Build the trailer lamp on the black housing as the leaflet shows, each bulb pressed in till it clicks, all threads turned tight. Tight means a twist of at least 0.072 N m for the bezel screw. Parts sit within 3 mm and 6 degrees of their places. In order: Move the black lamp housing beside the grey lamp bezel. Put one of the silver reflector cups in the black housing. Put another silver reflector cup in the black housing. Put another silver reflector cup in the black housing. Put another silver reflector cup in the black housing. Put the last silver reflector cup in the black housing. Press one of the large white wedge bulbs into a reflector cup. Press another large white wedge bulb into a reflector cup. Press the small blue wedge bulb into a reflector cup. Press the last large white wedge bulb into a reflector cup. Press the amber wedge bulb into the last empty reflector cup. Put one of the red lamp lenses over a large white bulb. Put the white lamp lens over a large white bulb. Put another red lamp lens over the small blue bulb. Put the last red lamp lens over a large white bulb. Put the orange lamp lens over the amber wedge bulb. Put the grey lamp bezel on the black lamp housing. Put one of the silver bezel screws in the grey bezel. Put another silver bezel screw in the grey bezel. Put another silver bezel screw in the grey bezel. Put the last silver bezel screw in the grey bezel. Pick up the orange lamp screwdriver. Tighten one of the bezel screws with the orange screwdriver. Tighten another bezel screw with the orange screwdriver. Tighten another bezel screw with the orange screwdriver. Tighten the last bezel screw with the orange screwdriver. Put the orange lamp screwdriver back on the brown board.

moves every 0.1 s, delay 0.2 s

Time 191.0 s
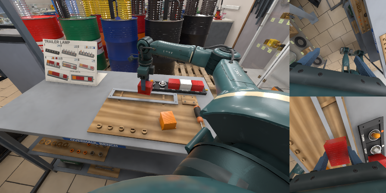C540 R507592388500600499525501597057e567540344 L372533243500600500577500564110e386508175 E460540

R536499543501495500500
R536499543501495499500
R534501542500495499500
R529509536500496500500
R523518529501496500500
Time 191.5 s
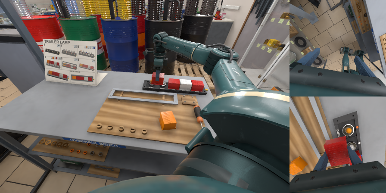C540 R526592410500600499517501598057e563540345 L372533243500600500577500564110e386508175 E460540

R514528517
R505532508
R500525502
R499513501
R500504500
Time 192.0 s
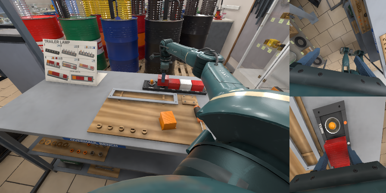C540 R531605417500600500515500599057e556545346 L372533243500600500577500564110e386508175 E460540

hold
hold
hold
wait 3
R499501500501500497500
R499502500503500495500
